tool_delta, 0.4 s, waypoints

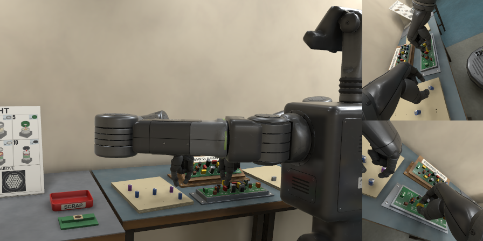R 172 434 1243, -2 100 7, -31 -7 95, 0, tips 16 38 124, 17 56 125, 7 45 63, -10 43 56, -22 42 51. L 25 429 1197, 0 100 0, -72 0 -69, 12, tips 15 -28 124, 15 -66 125, 7 -43 74, -10 -41 66, -21 -40 59. Camera 1301, 1 19 98, 100 -6 0

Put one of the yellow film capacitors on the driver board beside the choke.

R501499520500500498500t503516494i503483493m500499500r500499500l500500500 L500499529500500500500t500499500i500501500m500500500r500500500l499500499
